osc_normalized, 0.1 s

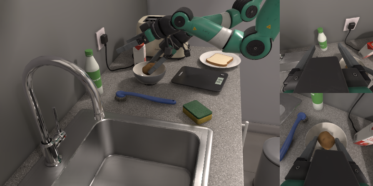R 477 36 73, 66 24 -71, 34 -94 0, 62. L 535 159 222, 88 -7 -47, -7 -100 0, 80. Base. Camera 193 984 577, 28 -79 -54, -95 -30 -6

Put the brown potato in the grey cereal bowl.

[0.003, -0.002, -0.047, 0.000, 0.000, 0.000, -0.50, 0.000, 0.000, 0.000, 0.000, 0.000, 0.000, -1.00, 0.000, 0.000, 0.000]
